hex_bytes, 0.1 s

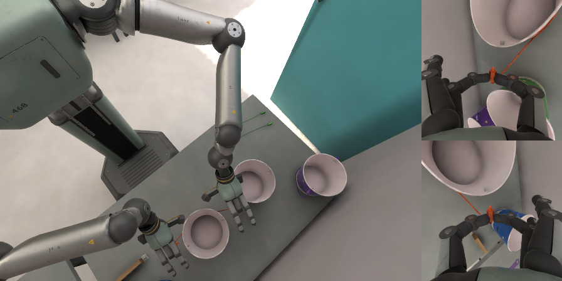R -132 861 -69, 34 83 -44, 35 -55 -76, 4, tips 0 -12 129, 23 77 145, 0 9 131, -23 78 145. L 76 854 57, 23 78 -58, -41 62 67, 4, tips 0 13 129, 23 -89 139, 0 -10 131, -23 -89 139. Base. Camera 1029, -1 94 34, 100 1 0

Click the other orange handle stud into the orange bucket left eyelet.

800822833800800800FFF8008008008008008008008008008008008008107CB84D8107FC7EDFFF8007F380080080E80F80080D7F3800800800800800800
